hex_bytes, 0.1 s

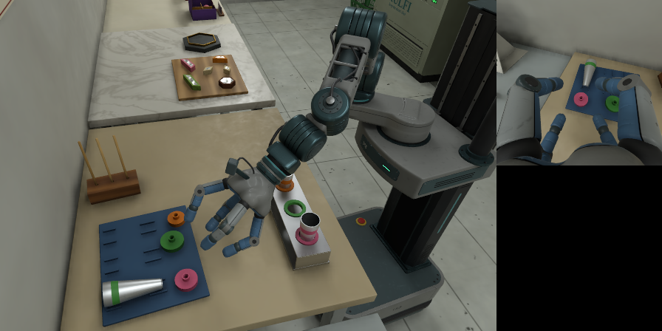R -64 587 452, -68 60 -42, -2 55 83, 83, tips 0 -51 157, 51 0 157, 0 51 157, -51 0 157. Base. Camera 735, 1 67 74, 100 -2 0

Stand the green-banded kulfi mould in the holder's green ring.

8817D99097E08588367BC800800800800800800800800800800800800800800800
